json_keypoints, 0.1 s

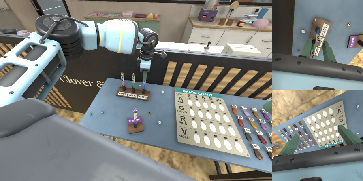R 399 -280 1180, 0 0 -100, 0 100 0, 110. L 590 158 1011, 0 0 -100, -97 -24 0, 31. Base. Head 22 47. Camera 146 30 1386, 63 26 -73, 38 -92 0
{"right": {"points": [398.1, -279.6, 1299.8, 398.5, -345.1, 1180.1, 398.8, -215.1, 1179.6]}, "left": {"points": [590.0, 158.1, 1131.0, 565.5, 152.1, 1011.0, 614.8, 164.0, 1011.1]}, "base": [0.0, 0.0, 0.000], "head": [0.392, 0.825]}

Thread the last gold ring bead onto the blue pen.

{"left": {"points": [589.0, 157.7, 1143.0, 564.5, 151.9, 1023.0, 613.9, 163.4, 1023.1]}}
